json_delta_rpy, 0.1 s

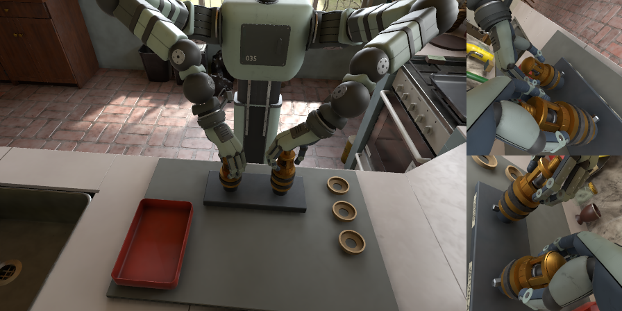R 501 -70 108, 0 0 -100, 71 70 -1, 44, tips 12 12 104, 18 68 105, 3 68 105, -10 64 102. L 500 64 136, 0 0 -100, -10 100 0, 43, tips 13 -14 105, 18 -70 105, 3 -69 105, -10 -63 102. Base. Camera 994 -29 610, -73 -5 -69, -8 100 1

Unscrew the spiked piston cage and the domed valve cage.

{"right": {"position": {"x": 0.8, "y": 0.1, "z": 0.5}, "rotation": {"roll": -0.2, "pitch": -0.5, "yaw": -10.9}, "grip": 0.51, "thumb": {"thumb_x": 0.1, "thumb_y": 4.3, "thumb_z": 0.0}, "index": {"index_x": 0.0, "index_y": -2.3, "index_z": 0.0}, "middle": {"middle_x": 1.0, "middle_y": -2.1, "middle_z": 0.0}, "ring": {"ring_x": 0.0, "ring_y": -6.3, "ring_z": 0.0}}, "left": {"position": {"x": 0.9, "y": -1.0, "z": -0.7}, "rotation": {"roll": 0.3, "pitch": 0.0, "yaw": -10.9}, "grip": 0.52, "thumb": {"thumb_x": 0.0, "thumb_y": -4.8, "thumb_z": 0.0}, "index": {"index_x": 0.0, "index_y": 1.4, "index_z": 0.0}, "ring": {"ring_x": 0.0, "ring_y": 5.0, "ring_z": 0.0}}}
